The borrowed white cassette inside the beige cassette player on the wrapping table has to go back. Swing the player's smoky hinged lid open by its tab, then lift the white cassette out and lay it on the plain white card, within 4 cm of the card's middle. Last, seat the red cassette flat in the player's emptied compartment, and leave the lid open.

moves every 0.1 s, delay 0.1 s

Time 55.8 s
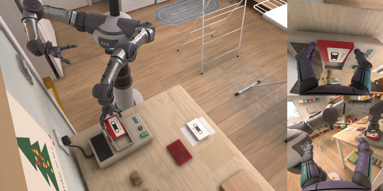C554 R418654419599507486485513402083t500450596i508549597m492549597e363633476 L466692352508598482586502551074t500544597i508458597m492458597e481645412

L494503516491499495500
L495502521489499494500
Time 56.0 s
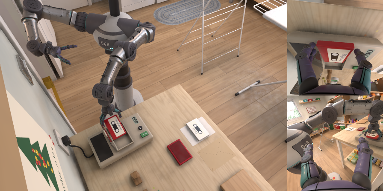C554 R418654418599507486485514402083t500450596i508549597m492549597e363633476 L465692354511597477586503552074t500544597i508458597m492458597e477637417

L504502522489499494500e486471526
L513502521490499495500e492474523
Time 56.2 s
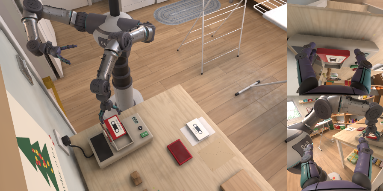C554 R418654419599507486485513402083t500450596i508549597m492549597e363633476 L464693359515594469585503552074t500544597i508458597m492458597e474631423

L518502515493500496500e500481514
L520502505m500503500e507489503
